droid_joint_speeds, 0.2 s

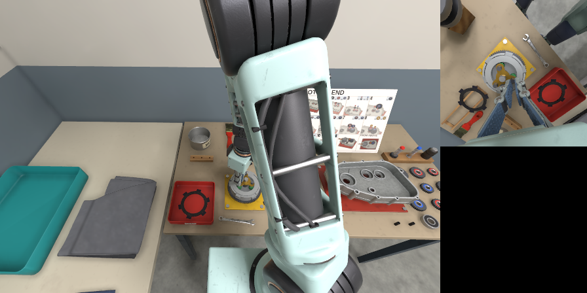R joints -40 27 -31 135 33 26 102, 356 73 120, -1 1 -100, -87 50 1, 9. Torso joints 401. Base. Camera -4 136 753, 63 1 -77, 2 -100 0

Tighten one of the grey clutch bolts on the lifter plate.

[0.09, -0.03, 0.10, 0.00, -0.11, -0.02, -0.29, 0.95, 0.000, 0.000, 0.000, 0.00]
